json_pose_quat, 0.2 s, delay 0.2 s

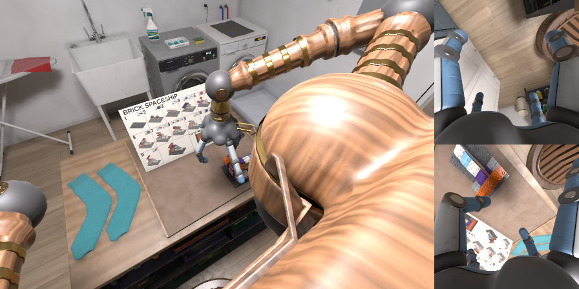R 385 -430 1081, 0 -1 -100, 35 94 -1, 98, tips 0 -58 179, 142 0 161, 0 59 178, -147 0 157. L 555 476 1067, 0 0 -100, 0 -100 0, 195, tips 0 110 179, 110 0 179, 0 -110 179, -110 0 179. Base. Head -50 48. Camera 87 -62 1664, 43 -51 -75, -76 -65 0
{"right": {"position": [0.385, -0.430, 1.081], "rotation": [0.000, 0.179, 0.984, -0.004], "gripper": 0.098, "thumb": [0.000, -0.058, 0.179], "index": [0.142, 0.000, 0.161], "middle": [0.000, 0.059, 0.178], "ring": [-0.147, 0.000, 0.157]}, "left": {"position": [0.555, 0.476, 1.067], "rotation": [0.001, -1.000, 0.000, 0.001], "gripper": 0.195, "thumb": [0.000, 0.110, 0.179], "index": [0.110, 0.000, 0.179], "middle": [0.000, -0.110, 0.179], "ring": [-0.110, 0.000, 0.179]}, "base": [0.000, 0.000, 0.000], "head": [-0.866, 0.844]}

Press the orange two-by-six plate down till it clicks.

{"right": {"position": [0.392, -0.408, 1.108], "rotation": [0.002, 0.179, 0.984, 0.000], "gripper": 0.100, "thumb": [0.000, -0.060, 0.179], "index": [0.146, 0.000, 0.157], "middle": [0.000, 0.059, 0.179], "ring": [-0.145, 0.000, 0.158]}, "left": {"position": [0.554, 0.476, 1.067], "rotation": [0.000, -1.000, 0.000, 0.000]}}
